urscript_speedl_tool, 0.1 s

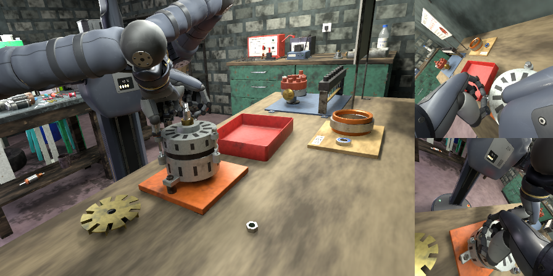R -128 201 544, 0 100 0, -10 0 99, 0, tips 18 35 106, 21 56 108, 7 45 63, -10 43 55, -22 42 51. L -57 201 649, 0 100 0, -94 0 -34, 0, tips 17 -37 106, 21 -57 108, 6 -45 63, -10 -43 56, -22 -42 50. Camera 345, -3 37 93, 100 9 0

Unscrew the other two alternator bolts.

speedl(in_tool([0.001, -0.006, 0.001, -0.02, 0.00, 1.79]), a=5) # right
rq_move(246) # right
set_thumb([0.000, -0.015, -0.001]) # right
set_index([0.003, 0.016, 0.000]) # right
set_middle([0.000, 0.000, 0.000]) # right
set_ring([0.000, 0.000, 0.000]) # right
set_little([0.000, 0.000, 0.000]) # right
speedl(in_tool([0.006, -0.006, 0.000, -0.02, 0.03, 1.80]), a=5) # left
rq_move(248) # left
set_thumb([0.000, 0.014, 0.004]) # left
set_index([-0.001, -0.014, 0.000]) # left
set_middle([0.000, 0.000, 0.000]) # left
set_ring([0.000, 0.000, 0.000]) # left
set_little([0.000, 0.000, 0.000]) # left
